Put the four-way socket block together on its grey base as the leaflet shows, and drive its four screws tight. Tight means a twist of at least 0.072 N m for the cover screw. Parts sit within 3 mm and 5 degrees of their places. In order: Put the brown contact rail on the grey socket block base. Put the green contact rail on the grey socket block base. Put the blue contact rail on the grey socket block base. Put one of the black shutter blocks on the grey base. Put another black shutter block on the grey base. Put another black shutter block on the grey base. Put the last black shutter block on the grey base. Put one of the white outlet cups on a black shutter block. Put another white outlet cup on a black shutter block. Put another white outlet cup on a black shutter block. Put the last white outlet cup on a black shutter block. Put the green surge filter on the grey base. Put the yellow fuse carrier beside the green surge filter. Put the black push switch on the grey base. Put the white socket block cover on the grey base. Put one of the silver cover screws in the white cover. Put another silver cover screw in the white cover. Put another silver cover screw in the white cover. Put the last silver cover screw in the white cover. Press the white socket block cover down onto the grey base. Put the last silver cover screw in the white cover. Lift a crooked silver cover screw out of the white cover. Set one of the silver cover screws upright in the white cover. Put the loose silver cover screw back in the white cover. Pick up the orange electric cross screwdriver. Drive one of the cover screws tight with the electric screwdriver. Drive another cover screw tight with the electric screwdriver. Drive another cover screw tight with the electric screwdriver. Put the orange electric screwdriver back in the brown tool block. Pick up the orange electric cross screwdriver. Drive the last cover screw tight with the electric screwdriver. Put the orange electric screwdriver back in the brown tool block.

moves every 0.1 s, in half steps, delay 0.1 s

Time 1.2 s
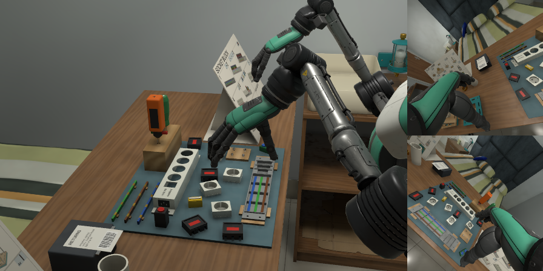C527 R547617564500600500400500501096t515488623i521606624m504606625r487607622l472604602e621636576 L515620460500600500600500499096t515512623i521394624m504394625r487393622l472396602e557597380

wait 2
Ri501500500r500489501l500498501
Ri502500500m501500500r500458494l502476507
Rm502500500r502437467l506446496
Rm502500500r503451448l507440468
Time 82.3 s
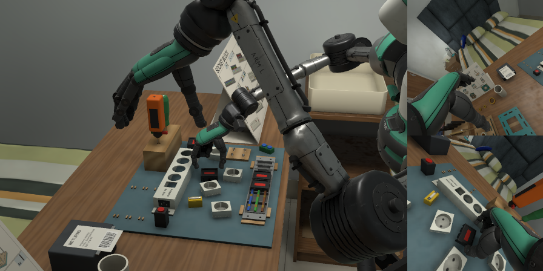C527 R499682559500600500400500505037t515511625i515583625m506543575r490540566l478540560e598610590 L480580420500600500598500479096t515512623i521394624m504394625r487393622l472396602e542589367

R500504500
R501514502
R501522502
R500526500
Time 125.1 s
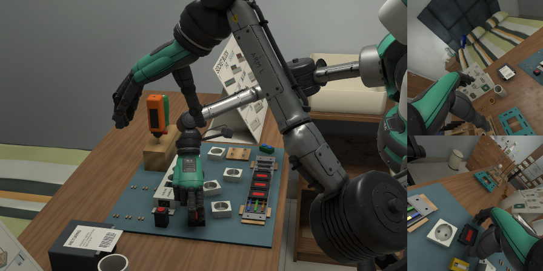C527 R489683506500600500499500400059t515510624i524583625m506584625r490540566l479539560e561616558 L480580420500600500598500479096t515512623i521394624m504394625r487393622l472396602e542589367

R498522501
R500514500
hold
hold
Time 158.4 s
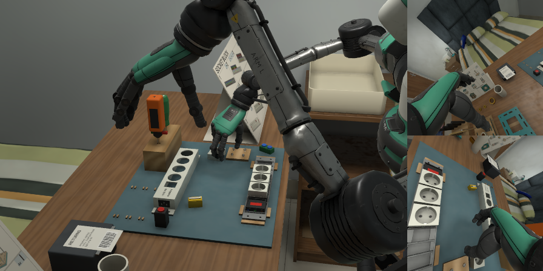C527 R513676569496598518429509431059t515510625i524584626m506584626r490540566l479539559e608601594 L480580421500600500598500479096t515512623i521394624m504394625r487393622l472396602e542590367

R474512563507454505500
R477516558507458505500
R481520547505466503500
R487520531503476503500
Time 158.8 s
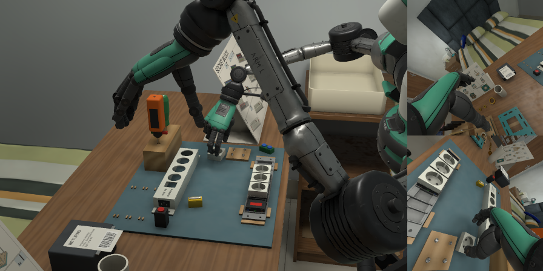C527 R507678583487597520453511412059t515510625i524584626m506584626r490540566l479539559e601603592 L480580421500600500598500479096t515512623i521394624m504394625r487393622l472396602e542590367

R494516515501488502500
R498508507501496502500
hold
R500500500
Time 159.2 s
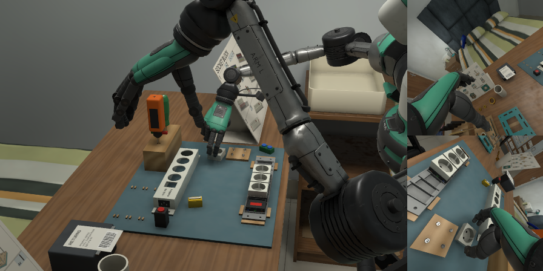C527 R506681587484597519463512408059t515510625i524584626m506584626r490540566l479539559e597605590 L480580421500600500598500479096t515512623i521394624m504394625r487393622l472396602e542590367

hold
R500500500
R503510503
R502520506
R502528506
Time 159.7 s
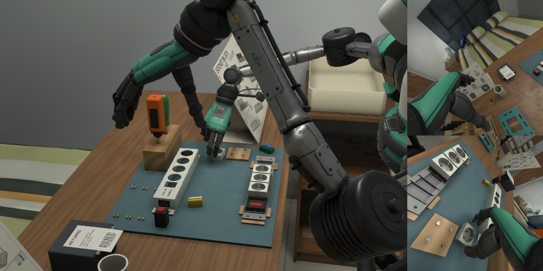C527 R506682587483597519463512408059t515510625i524584626m506584626r490540566l479539559e597606590 L480580420500600500598500479096t515512623i521394624m504394625r487393622l472396602e542590367

R501526502
R502518499
hold
hold
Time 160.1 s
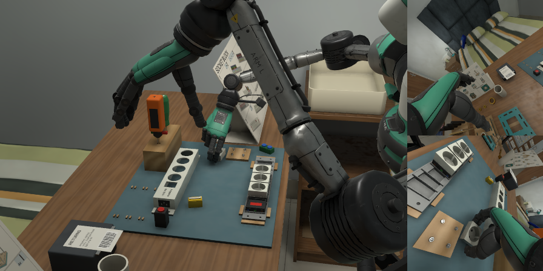C527 R506687588483597519463512408059t515510625i524584626m506584626r490540566l479539559e596608590 L480580421500600500598500479096t515512623i521394624m504394625r487393622l472396602e542590367

R501498502t500502500i500498500m500497500
Rt500504500i500496500m500495500
Rt500505500m500495500
Rt500504500i500496500m500495500
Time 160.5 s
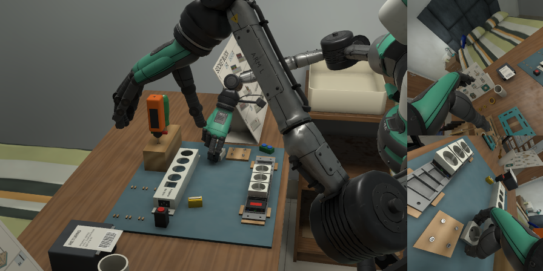C527 R506687588483597519463512408054t515512625i524581626m506580626r490540566l479539559e596608590 L480580421500600500598500479096t515512623i521394624m504394625r487393622l472396602e542590367

Rt500504500i500495500m500494500
Rt500504500i500494500m500494500
Rt500499500i500494500m500500499
Rt500507499i499497499m500497499
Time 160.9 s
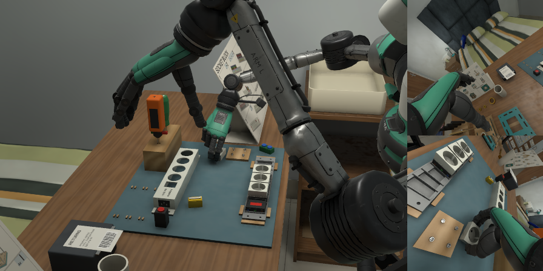C527 R506687588483597519463512408047t515514625i524577626m506576626r490540566l479539559e596608590 L480580420500600500598500479096t515512623i521394624m504394625r487393622l472396602e542590367

Rt501519497i499493498m500492497r500500497l500501498
Rt503529493i499489497m500487496l501500497
Rt503530493i499486497m499486496r500500497l501501497
Ri499485497m499484496r500500497l501501497
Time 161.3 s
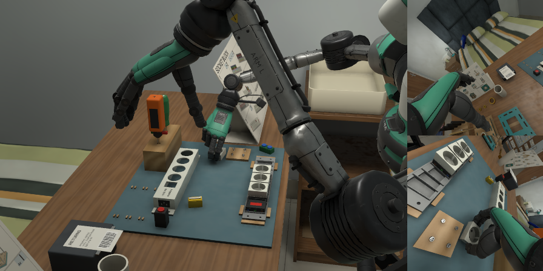C527 R506687588483597519463512408045t515516624i524576625m507576625r490540563l479539557e596608590 L480580421500600500598500479096t515512623i521394624m504394625r487393622l472396602e542590367

Rt502529493r500500497
Rr500500497l500500498
R500500500r500500497l500500498
hold
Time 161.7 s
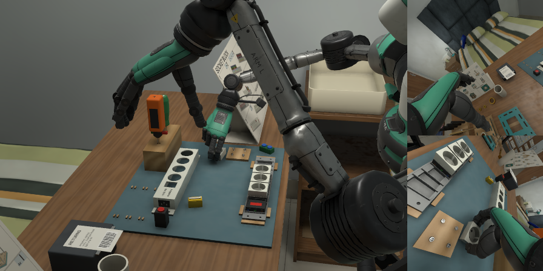C527 R506687588483597519463512408044t515516624i524576625m506575625r491540560l479540554e596608590 L480580420500600500598500479096t515512623i521394624m504394625r487393622l472396602e542590367

R500492500r499501498l500501498
R500478500
R502466493500504500500
R506468476500512500500r500501499l500501499
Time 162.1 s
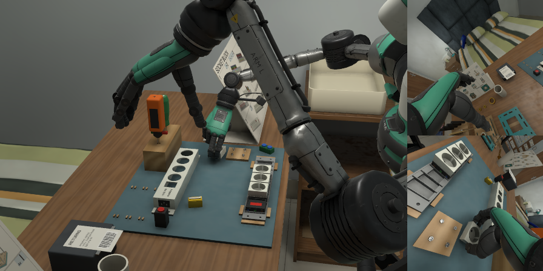C527 R506684588483597519463512408044t515516624i524576625m506575625r490541558l479541552e596607590 L480580421500600500598500479096t515512623i521394624m504394625r487393622l472396602e542590367

R514474457500524500500e531474516
R520478439500534500500
R523478427500540500500r500501499
R525480420500544500500
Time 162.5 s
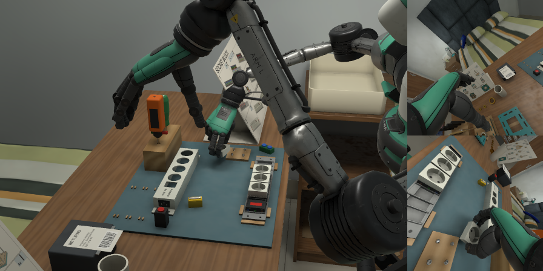C527 R509679579487597522447512416044t515516624i524576625m506575625r490542557l478542551e602603593 L480580421500600500598500479096t515512623i521394624m504394625r487393622l472396602e541590367

R526482416500546500500
R526484416499546498500
R525484417497546500500
R523484418498546501500
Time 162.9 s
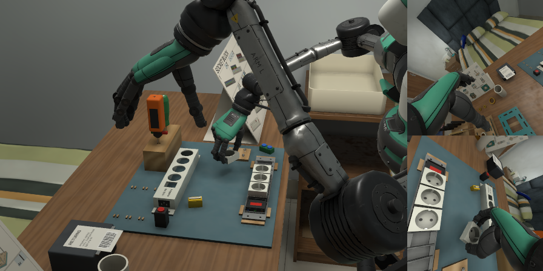C527 R514676562495597525424513436044t515516624i524576625m506575625r490542556l478542551e608600594 L480579420500600500598500479096t515512623i521394624m504394625r487393622l472396602e541590367

R525486417500546500500
R525486417500546500500
R523486418500546500500e456502487
R523486418500546500500
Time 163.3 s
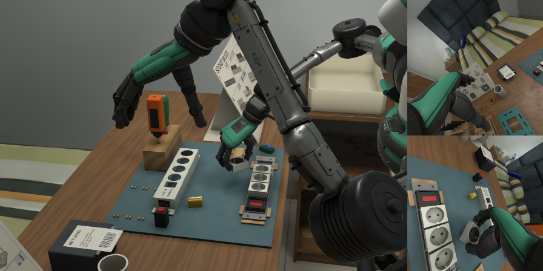C527 R519673545503597525408512463044t515516624i524576625m506575625r490542556l478542551e605600593 L480580421500600500598500479096t515512623i521394624m504394625r487393622l472396602e541590367

R523488418501548502500
R525488417500548500500
R525490417500546500500
R525492420500544500500
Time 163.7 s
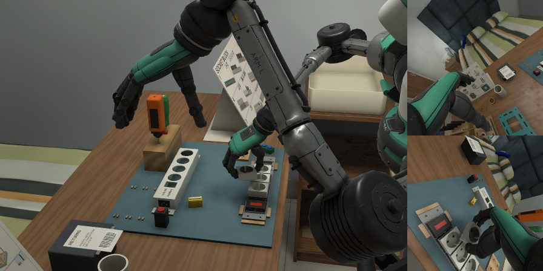C527 R524671529510597523401512494044t515516624i524576625m506575625r490542556l478542551e592602589 L480580421500600500598500479096t515512623i521394624m504394625r487393622l472396602e542590367

R521498431500538500500e426512452
R517504445500530500500
R511514463502520499500
R508526481499510498500
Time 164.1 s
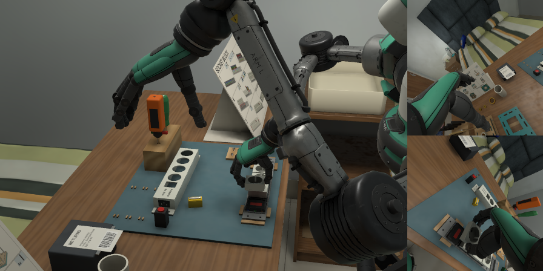C527 R528671516515597520402512518044t515516624i524576625m506575625r490542556l478542551e578605580 L480580420500600500598500479096t515512623i521394624m504394625r487393622l472396602e542590367

R502526496
R500516503500500500500
hold
hold
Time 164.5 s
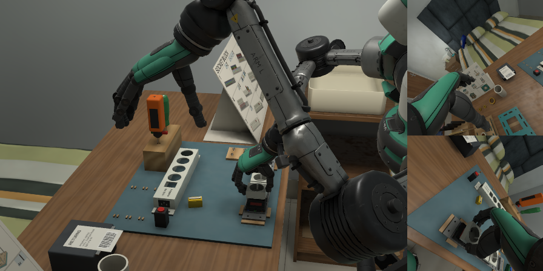C527 R528675514516597520403512521044t515516624i524576625m506575625r490542556l478542551e576608578 L480579421500600500598500478096t515512623i521394624m504394625r487393622l472396602e542590367

hold
R500502500502502499500
R499508498504502499500
R499520498
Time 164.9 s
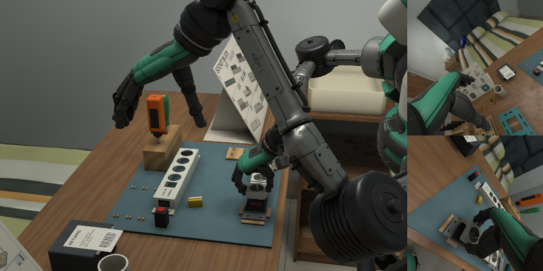C527 R528675514517596520403513522044t515516624i524576625m506575625r490542556l478542551e575608577 L480580420500600500598500479096t515512623i521394624m504394625r487393622l472396602e542590367

R500528500
R501530502
R502526499
R500514500
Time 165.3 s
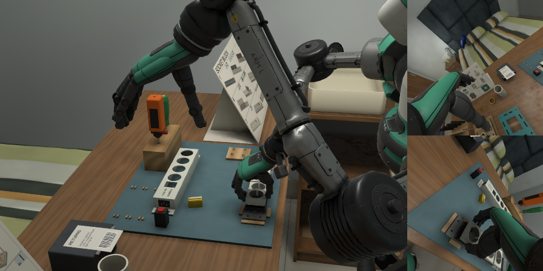C527 R528681514517596522403512522044t515516624i524576625m506575625r490542556l478542551e574610576 L480580420500600500598500479096t515512623i521394624m504394625r487393622l472396602e542590367

hold
R500500500
hold
hold
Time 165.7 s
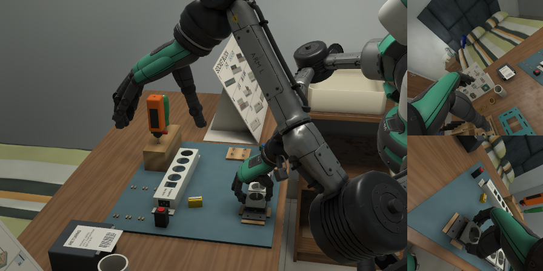C527 R528682514517596522403512522044t515516624i524576625m506575625r490542556l478542551e574611576 L480580420500600500598500479096t515512623i521394624m504394625r487393622l472396602e542590367

Rt501515498i499493499m500492498
Rt501500500i500500501m500499500
Rt500499500i500501500m500501500
Rt500499500i500502500m500502500
Rt500499500m500502500
Rt500498500i500503500m500503500
Rt500495500i500506500m500507500r500500503l500498502
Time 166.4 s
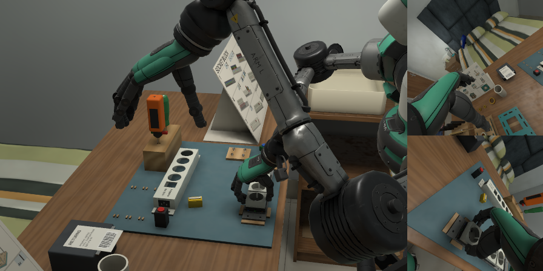C527 R528682514517596522403512522050t515513624i524578625m506578626r490542556l478542551e574611576 L480580420500600500598500479096t515512623i521394624m504394625r487393622l472396602e542590367

Rt500496500m500506500r500499504l501498503
Rt500498500r500497504l501498506
Rr500499505
R500492500r500500504
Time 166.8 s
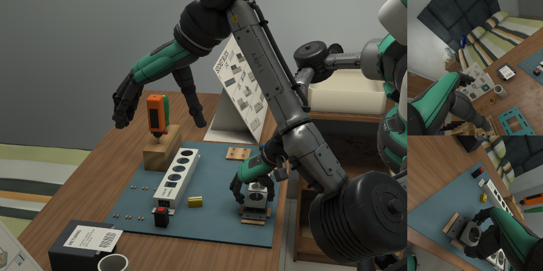C527 R528682514517596522403512522060t515509624i524584625m506584626r490541560l479540555e574611576 L480580420500600500598500479096t515512623i521394624m504394625r487393622l472396602e542590367

R500480500r500501503l500500502
R500470500t500501500r500500502l500500502
R500466500r500500502
R503472500
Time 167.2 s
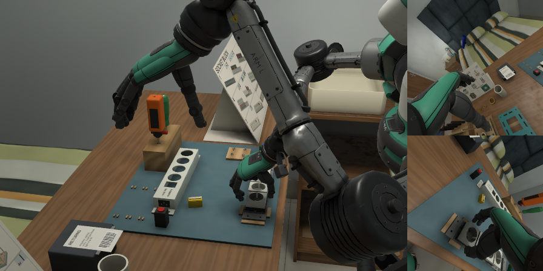C527 R528679514517596521403512522060t515509624i524584625m506584626r490541564l479539559e575610576 L480580420500600500598500479096t515512623i521394624m504394625r487393622l472396602e542590367

hold
R500496500
hold
hold
